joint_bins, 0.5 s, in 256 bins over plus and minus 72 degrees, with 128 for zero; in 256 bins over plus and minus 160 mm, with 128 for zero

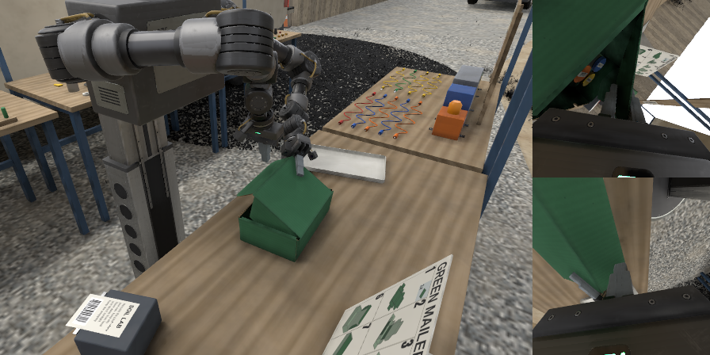R joints 99 -9 -111 114 -55 -8 120, 337 85 976, -1 23 -97, -100 -2 0, 0. L joints 42 53 -98 119 18 -8 -20, 434 109 932, 50 -82 -28, 50 0 87, 16. Torso joints 819. Base. Camera 784 -698 1483, -41 73 -54, 86 50 2

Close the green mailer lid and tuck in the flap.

120 126 122 115 131 127 116 0 130 129 128 117 124 155 132 36 128 128 128 128
